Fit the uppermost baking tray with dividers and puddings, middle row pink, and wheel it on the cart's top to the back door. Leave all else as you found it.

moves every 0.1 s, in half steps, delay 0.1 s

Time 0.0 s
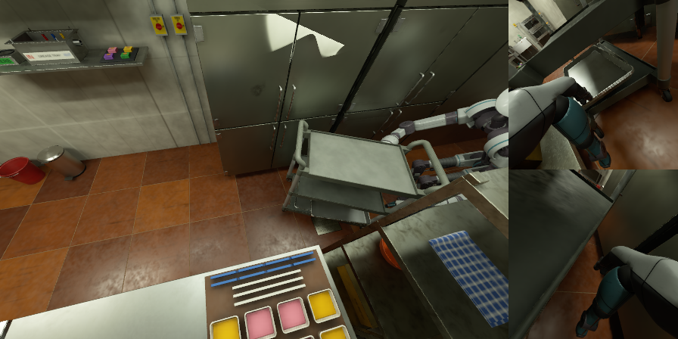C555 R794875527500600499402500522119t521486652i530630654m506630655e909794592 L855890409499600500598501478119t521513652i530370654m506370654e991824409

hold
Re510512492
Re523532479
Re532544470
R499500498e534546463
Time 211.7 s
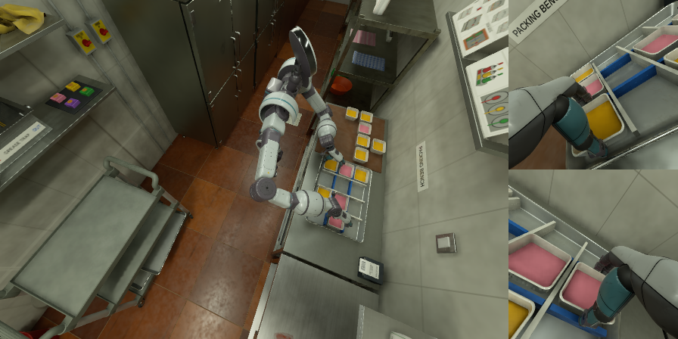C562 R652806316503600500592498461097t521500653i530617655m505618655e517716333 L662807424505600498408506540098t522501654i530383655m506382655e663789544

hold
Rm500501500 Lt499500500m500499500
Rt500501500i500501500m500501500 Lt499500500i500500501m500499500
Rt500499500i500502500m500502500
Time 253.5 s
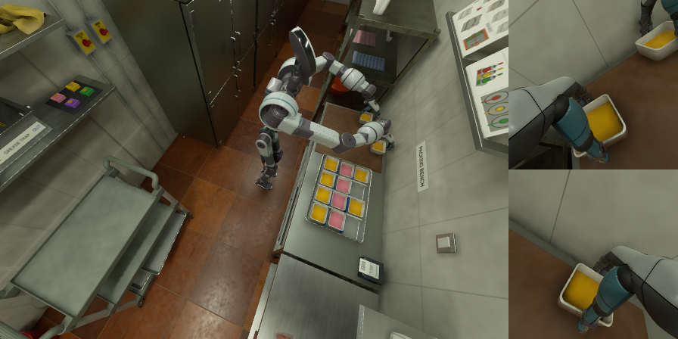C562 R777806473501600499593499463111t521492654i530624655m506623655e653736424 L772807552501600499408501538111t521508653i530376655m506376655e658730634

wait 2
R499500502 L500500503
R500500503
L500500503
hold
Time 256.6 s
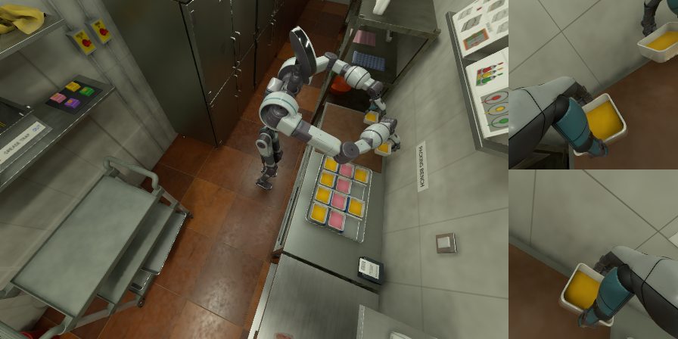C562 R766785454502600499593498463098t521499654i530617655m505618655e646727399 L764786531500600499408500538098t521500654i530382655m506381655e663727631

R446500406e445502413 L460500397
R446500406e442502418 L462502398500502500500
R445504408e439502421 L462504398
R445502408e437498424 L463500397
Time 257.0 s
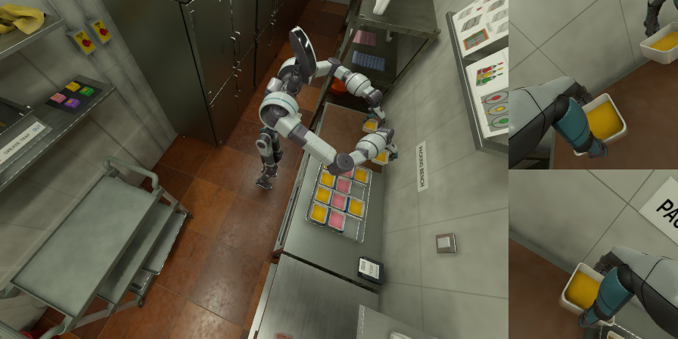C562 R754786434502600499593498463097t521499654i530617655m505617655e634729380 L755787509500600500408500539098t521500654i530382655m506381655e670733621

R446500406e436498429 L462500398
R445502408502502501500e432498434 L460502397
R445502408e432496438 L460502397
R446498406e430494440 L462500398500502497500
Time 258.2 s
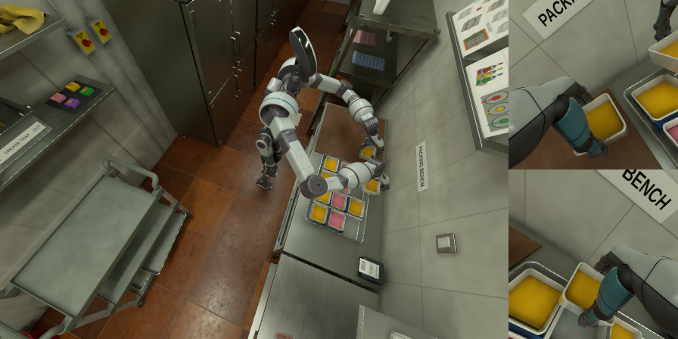C562 R720788375501600499593498462097t521500654i530617655m505617655e587726342 L732788444500600500408500540098t521500654i530382655m506381655e689746570

R446496409e431488475 L462496398
R445494408500502500500e433484476 L462496398498502499500
R445500408e433486479 L459500399
R445500408e436488482 L459500399
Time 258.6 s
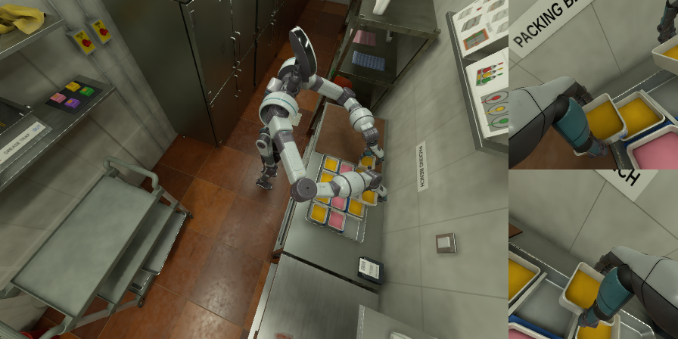C562 R709787355502600499593498462097t521500654i530617655m505617655e572723336 L724788422500600499408500540098t521500654i530382655m506381655e690748549

R447492407e438486486 L462492398
R443496409e441488488 L461498400
R445496410e444488490 L461496400
R446500409e448488493 L462498401500502497500
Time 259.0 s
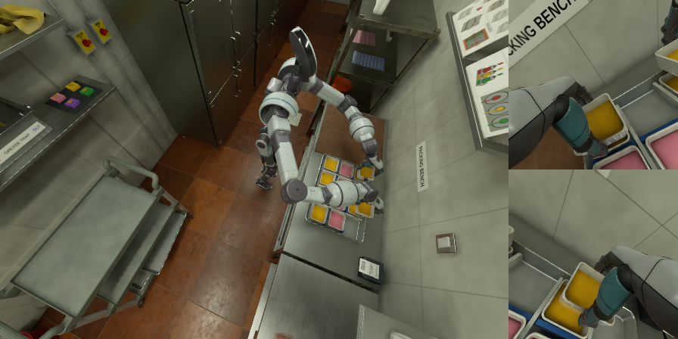C562 R696788332501600499592498462097t521500654i530617655m505617655e558720332 L714788397500600500409500541098t521500654i530382655m506381655e688748527

R446502409500502500500e452490494 L462502401
R445508410e455492496 L462510401
R447516412e461496498 L464520402
R461512433e473496499 L473512427
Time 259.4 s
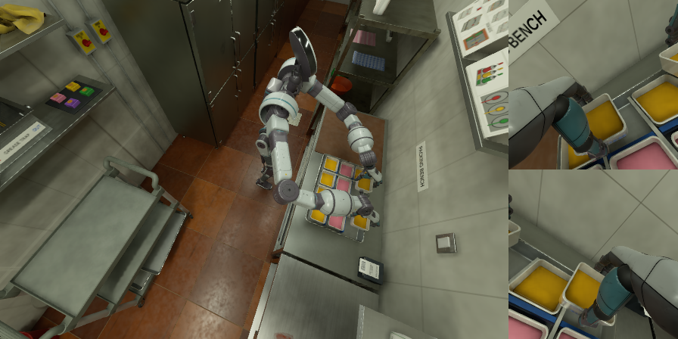C562 R684790312501600499592499461097t521499654i530617655m505617655e547718331 L706790375500600500409500541098t521500654i530382655m506381655e682747505

R479508469 L485508466
hold
hold
hold
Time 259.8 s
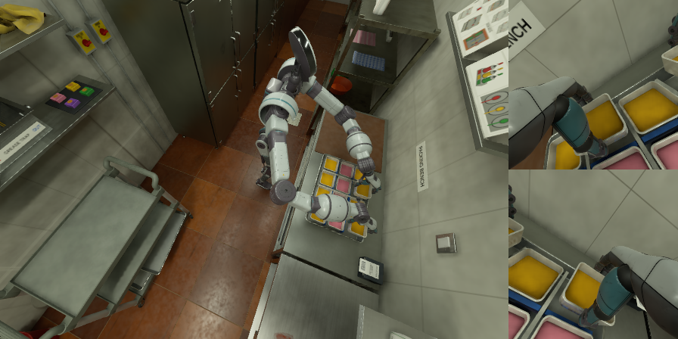C562 R680791304502600499592498461097t521500654i530617655m505617655e543718331 L703792367501600500409501541098t521500654i530382655m506381655e677746495

hold
hold
hold
hold
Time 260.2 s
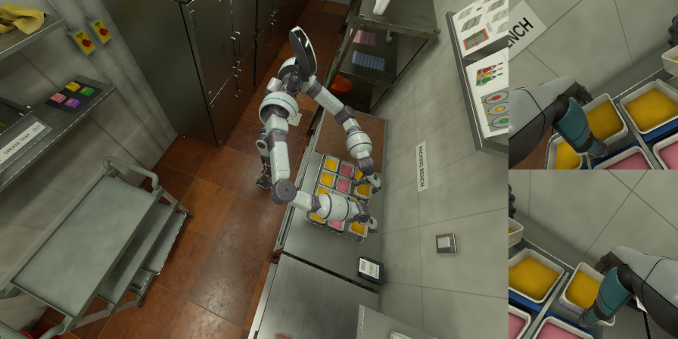C562 R680791305501600499592498461097t521500654i530617655m505617655e543718331 L703792367501600499409501541098t521500654i530382655m506381655e678746496

hold
hold
R501494506 L499494504
hold
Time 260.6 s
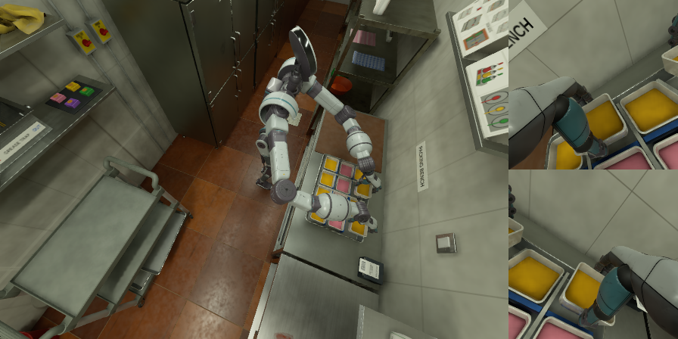C562 R681791305501600499592498461097t521500654i530617655m505617655e543718331 L703792368501600499409501541098t521500654i530382655m506381655e678746496

hold
hold
R506512502496500499500 L509512502495500496500
R512528501493502500500 L516528505492500491500
R509542502492502497500 L514542505491500488500
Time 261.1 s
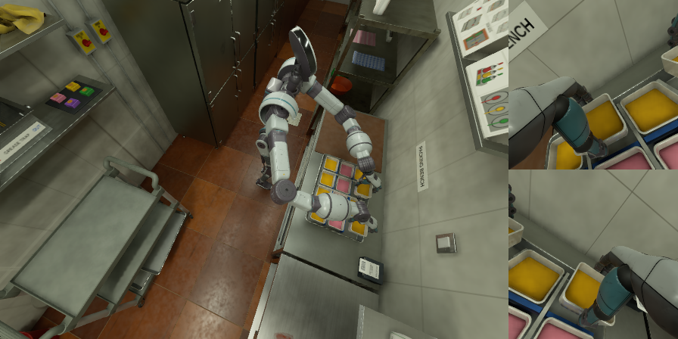C562 R681792305502600498592498461097t521500654i530617655m505617655e544718331 L704793368502600498409503541098t521500654i530382655m506381655e678747497

R502538501493500492500 L506540502494500488500
R496534499 L499534502e498516506
R493528500 L493528502e498510503
R486520505498500499500 L488520506e498512506
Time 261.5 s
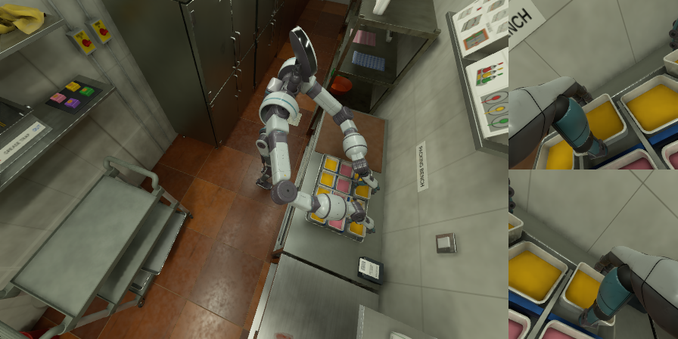C562 R683801305505600494592493461097t521500654i530617655m505617655e545722331 L706802368509599494409511541098t521500653i530382655m506382655e677753500

R486508509500500500500 L483512509e498510509
R490512507502500507500 L488514509502500507500e497506500
R496514502504500511500 L496514502504500511500e496502492
R500510500504500508500 L498514499504500508500e496502492
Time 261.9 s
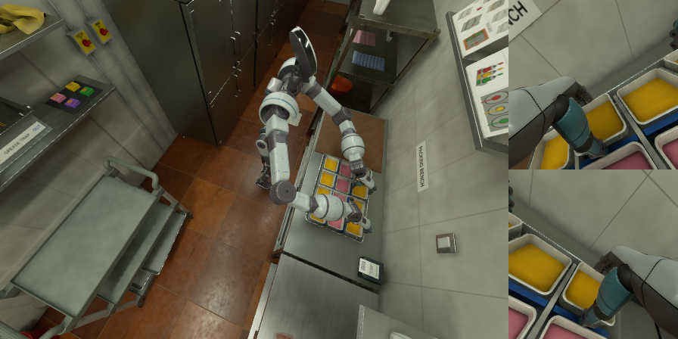C562 R680805306503600494592495461097t521500654i530617655m505618655e544722331 L704806369507600495409509541098t522500653i530382655m506381655e676754501

R500506500 Le498504499
L500508500t502465499
hold
hold
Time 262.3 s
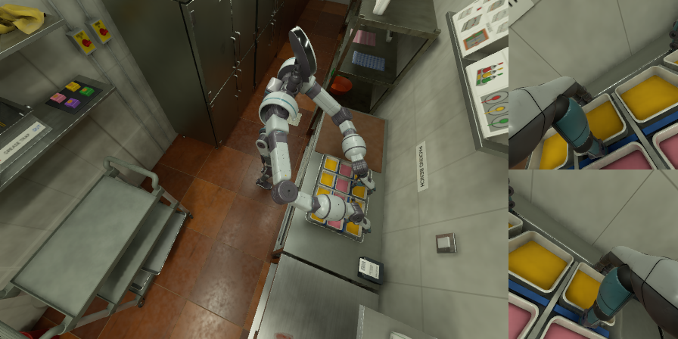C562 R680806307498600496592500460097t521500654i530617655m505617655e546723331 L703807369502600497409503541098t521500653i530382655m506381655e676754499

hold
hold
R501500498500500500500 L501498498500500500500
hold
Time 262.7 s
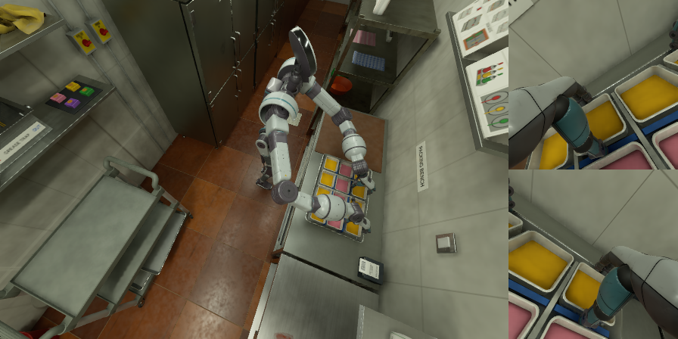C562 R680807307498600497592500460097t521500654i530617655m505618655e546723331 L703807369501600497409502541098t521500653i530382655m506381655e676754499

hold
hold
hold
R500498500500500500500 L500498500500500500500
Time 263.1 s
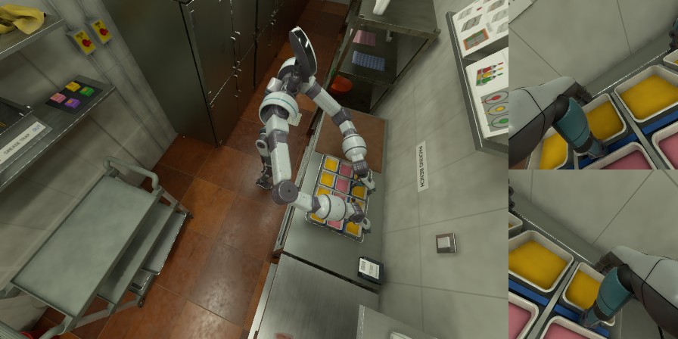C562 R680807306498600497592501460097t521499654i530617655m505617655e547723331 L703807369501600497409502541098t521500653i530382655m506381655e676754499

hold
hold
hold
R500496500
hold
